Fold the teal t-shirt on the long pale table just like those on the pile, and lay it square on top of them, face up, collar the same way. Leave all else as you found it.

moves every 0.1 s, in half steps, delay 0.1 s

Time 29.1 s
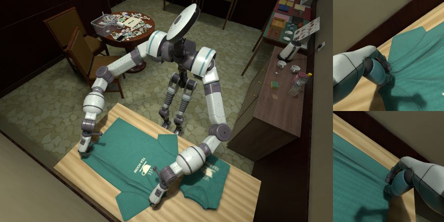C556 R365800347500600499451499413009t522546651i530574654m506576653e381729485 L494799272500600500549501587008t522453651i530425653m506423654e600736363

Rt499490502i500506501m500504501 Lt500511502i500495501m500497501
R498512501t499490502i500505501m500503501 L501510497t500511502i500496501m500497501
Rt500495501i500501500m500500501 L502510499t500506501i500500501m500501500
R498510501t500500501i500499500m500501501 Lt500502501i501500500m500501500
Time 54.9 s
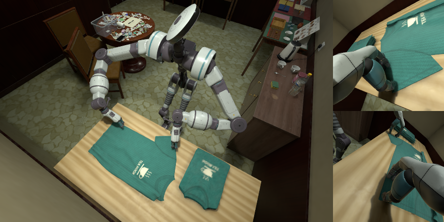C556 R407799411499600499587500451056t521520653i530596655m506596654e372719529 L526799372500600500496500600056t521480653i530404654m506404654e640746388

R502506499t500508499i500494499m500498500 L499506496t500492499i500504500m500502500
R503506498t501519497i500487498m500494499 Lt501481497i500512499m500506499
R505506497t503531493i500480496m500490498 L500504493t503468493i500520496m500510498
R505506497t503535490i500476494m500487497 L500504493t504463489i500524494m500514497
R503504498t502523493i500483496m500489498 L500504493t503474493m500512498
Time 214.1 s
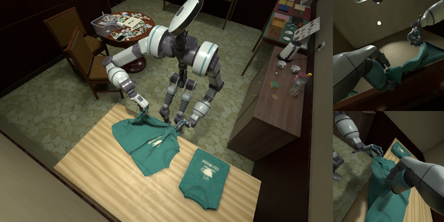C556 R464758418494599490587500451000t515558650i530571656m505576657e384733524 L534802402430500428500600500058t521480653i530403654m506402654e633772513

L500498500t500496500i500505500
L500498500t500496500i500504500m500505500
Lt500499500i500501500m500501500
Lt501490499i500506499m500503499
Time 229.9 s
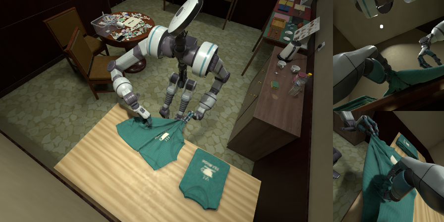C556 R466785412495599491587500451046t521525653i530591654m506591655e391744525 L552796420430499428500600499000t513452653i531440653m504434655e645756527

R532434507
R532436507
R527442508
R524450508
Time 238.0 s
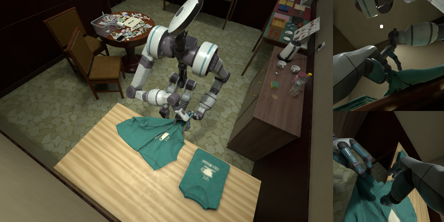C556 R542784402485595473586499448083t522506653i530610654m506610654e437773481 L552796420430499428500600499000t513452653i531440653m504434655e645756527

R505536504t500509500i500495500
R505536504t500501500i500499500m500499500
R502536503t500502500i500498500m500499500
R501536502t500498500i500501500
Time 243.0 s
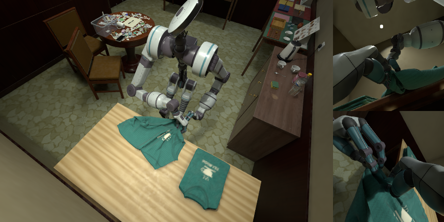C556 R542800401485595473586498448005t521546651i526569653m505573653e436776490 L553796420431499428500600499000t513452653i531440653m504434655e645756527

Rt505535485i504479491
hold
Rm501488495
Rt504535484i500478490
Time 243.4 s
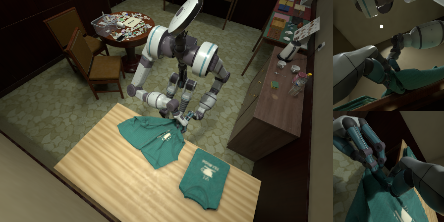C556 R542800401485595473586498448005t522546652i529569654m506573654e436776490 L553796420430499428500600499000t513452653i531440653m504434655e645756527

hold
R503498505t503536484m500487494
R506498508i490482492m500486494 L517496529
R508498512i489483492 L520496530
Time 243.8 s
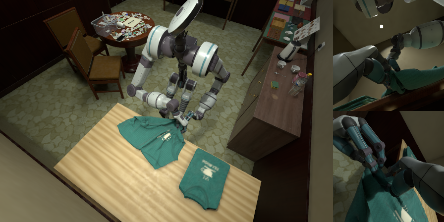C556 R542800401485595473585498448004t522545652i539565653m506573654e436776490 L553796420430499428500600499000t513452653i531440653m504434655e645756527

R508496512i492481491 L520496530
R508496512t507536484i498478490 L520498533m503515492
R509496513 L521498534
R511496517m502485493
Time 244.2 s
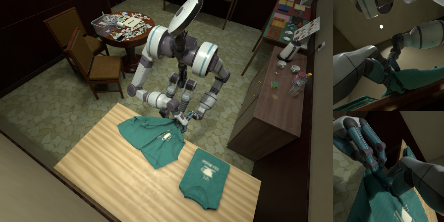C556 R542800402485595473585498448004t520546652i534567654m505573655e436777490 L553796421430499428500600499000t513452653i531440653m506433656e646756527

R511496517t507537483 L521496531
R512494518 L521496534
R514494520 L521496534
R516494520 L521496534
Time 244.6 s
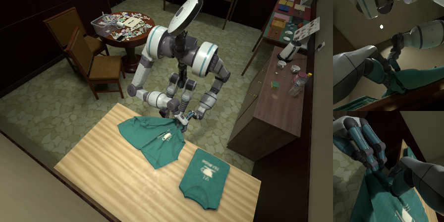C556 R543800403485595473585498448004t518546652i532567654m506574655e437777491 L553796421430499428500600499000t513452653i531440653m507433656e646755528

R516494520 L521498531
R515492521 L521498531
R515492521 L521498531
R515492521 L519496531
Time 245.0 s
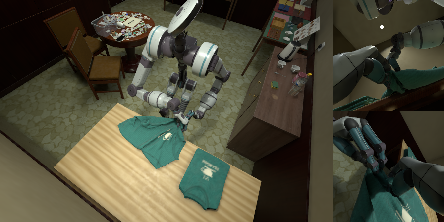C556 R543800405485595473585499448004t518546652i531567654m506574655e437777492 L554796423431499428500600499000t513452653i531440653m507433656e646754529

R517492522 L519496531
hold
R515494519
hold
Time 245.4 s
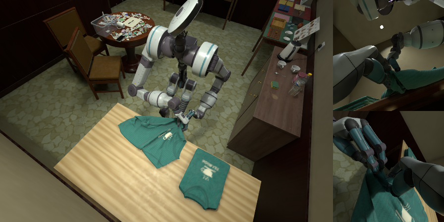C556 R544800406485595473585499448004t518546652i531567654m506574655e438778492 L555796423431499428500600499000t513452653i531440653m507433656e647754529

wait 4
R514492520 L518498526
R516492523 L519498528
R517492525 L519498531
R519492524i497478489 L519496531
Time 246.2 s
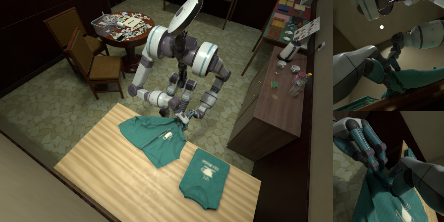C556 R545800407485595473585499448004t518546652i531567654m506574655e438778493 L555796424431499428500600499000t513452653i531440653m507433656e647753529

R514492520m500484493 L517496529
R514492520 L517498525
R514492520i494480490 L517500525
R515490521i493481491 L518498526
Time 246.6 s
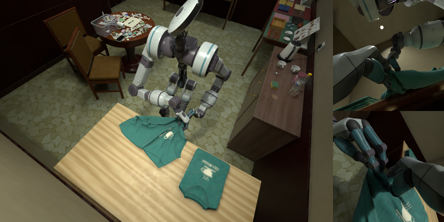C556 R546800409485595473585499448003t518546652i536565653m506575656e439779494 L556795426431499428500600499000t513452653i531440653m508433656e647752531

R516490523i495479490 L516498528
R514490520 L517498529
R515490521m501483492 L517498529
R517488525t511537483 L520498530
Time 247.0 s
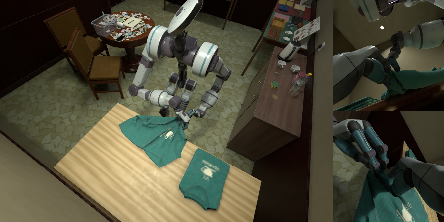C556 R546800410485595473585499447003t515547652i535565653m506574656e439779494 L556795426430499428500600499000t513452653i531440653m508433656e648752531

R518488526 L521498531
R519488528 L521498531
R520488530 L520496533
R520486530 L521496534
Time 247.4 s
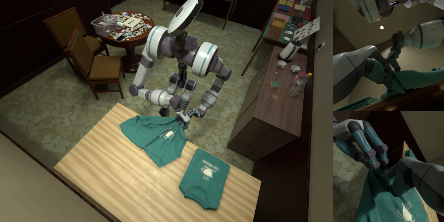C556 R547800411484595473585499447002t514547651i535564653m505575656e440780495 L557795427430499428500600500000t513452653i531440653m508433656e648751531

hold
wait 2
R521488527 L523498533
R521488531 L524498535
R523486533e503500501 L524498535
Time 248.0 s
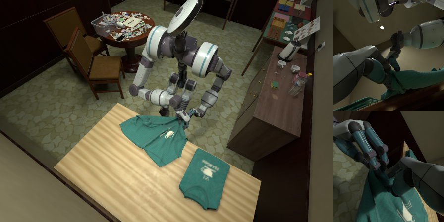C556 R547800411484595473585499447002t512547651i535564653m505575656e440780496 L557795427430499428500600500000t513452653i531440653m508433656e648751532

R523486533 L524496535
R523486533i494482491 L525498536
R524488535m502482491 L525498536
R525486536i496481490 L525498536
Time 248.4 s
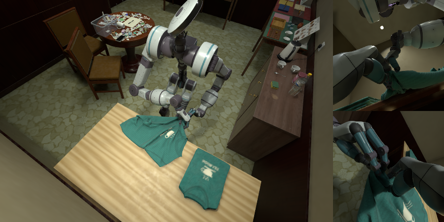C556 R548800412484595473585499447001t510548651i533564653m505575656e440780496 L557796428430500428500600500000t512452653i531441653m508433656e648750532

R524486535t517536485i500479490 L526496538
R524486535 L526498538t514459481
R524486535t518535485
R525486536i501477489m501481491 L525498536
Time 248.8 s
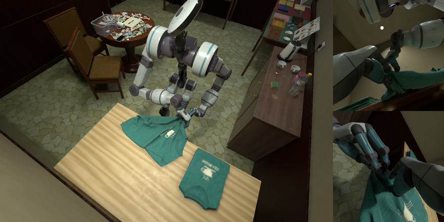C556 R548800414484595473585499447001t507549650i528566653m506575656e441780497 L558796429430500428500600500000t512451652i531441653m508432657e648750532

R508492516t516535485 L518498526
R498502501 L506502508
R495504496 L502504503
R498502501 L505502507
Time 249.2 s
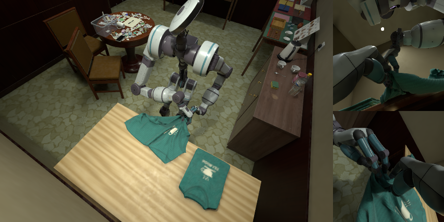C556 R553798420485595472586498448000t509549650i528565653m508575656e443781498 L562795434431499428499600499000t512450652i531441653m508432657e649747535

R502500506 L508500512
hold
L505502507
hold
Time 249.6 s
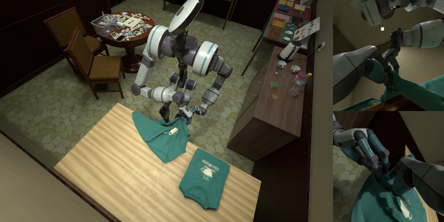C556 R553798421485595472586498448000t509549651i528565653m508575656e443782498 L562795434431499428499600499000t512450652i531441653m508432657e649747535

hold
hold
hold
hold
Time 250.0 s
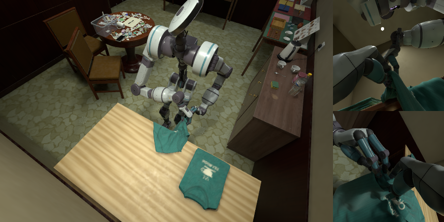C556 R553798421485595473586498448000t509549651i528565653m508575656e443782498 L562795434431499428500600499000t512450652i531441653m508432657e649747535

hold
hold
hold
hold
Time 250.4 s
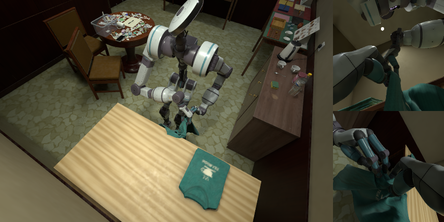C556 R553798421485595473586498448000t509549651i528565653m508575656e443782498 L562795434431499428500600499000t512450652i531441653m508432657e649747535

hold
hold
hold
R496500498
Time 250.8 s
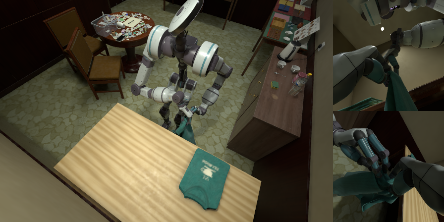C556 R553798421485595473586498448000t509549651i528565653m508575656e443782498 L562795434431499428500600499000t512450652i531441653m508432657e649747535

hold
hold
hold
hold
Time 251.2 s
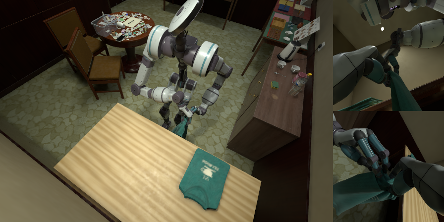C556 R553798421485595473586498448000t509549651i528565653m508575656e443782498 L562795434431499428500600499000t512450652i531441653m508432657e649747535

hold
hold
hold
hold
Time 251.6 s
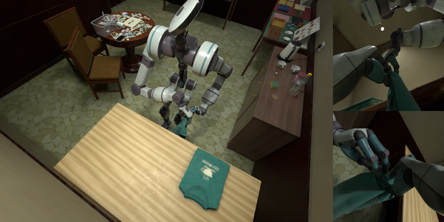C556 R553798421485595473586498448000t509549651i528565653m508575656e443782498 L562795434431499428500600499000t512450652i531441653m508432657e649747535

hold
hold
hold
hold
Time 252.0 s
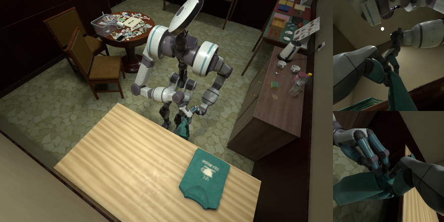C556 R553798421485595473586498448000t509549651i528565653m508575656e443782498 L562795434431499428500600499000t512450652i531441653m508432657e649747535

hold
hold
hold
hold
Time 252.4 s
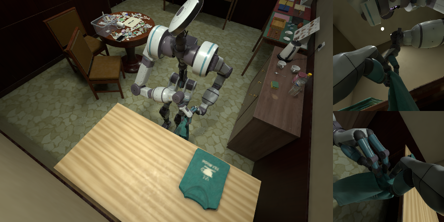C556 R553798421485595473586498448000t509549651i528565653m508575656e443782498 L562795434431499428500600499000t512450652i531441653m508432657e649747535

hold
hold
hold
hold
